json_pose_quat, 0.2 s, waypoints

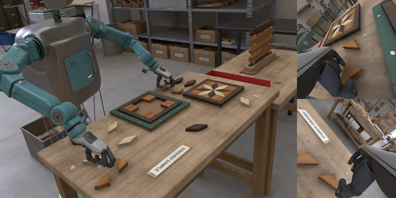R 585 -498 86, 0 0 -100, 100 -10 0, 30, tips 16 16 107, 16 78 108, 6 44 74. L 479 310 8, 0 0 -100, -96 -27 0, 27, tips 16 -18 106, 16 -76 107, 6 -44 74. Base. Camera 1126 -1074 687, -44 79 -43, 89 44 -12
{"right": {"position": [0.585, -0.498, 0.086], "rotation": [0.001, 0.740, 0.672, 0.000], "gripper": 0.030, "thumb": [0.016, 0.016, 0.107], "index": [0.016, 0.078, 0.108], "middle": [0.006, 0.044, 0.074]}, "left": {"position": [0.479, 0.310, 0.008], "rotation": [0.000, -0.798, 0.602, 0.000], "gripper": 0.027, "thumb": [0.016, -0.018, 0.106], "index": [0.016, -0.076, 0.107], "middle": [0.006, -0.044, 0.074]}, "base": [0.000, 0.000, 0.000]}

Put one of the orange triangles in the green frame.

{"right": {"position": [0.586, -0.497, 0.062], "thumb": [0.016, 0.015, 0.107]}, "left": {"position": [0.480, 0.311, 0.008], "gripper": 0.022, "thumb": [0.016, -0.021, 0.106], "index": [0.016, -0.074, 0.107], "middle": [0.006, -0.044, 0.073]}}
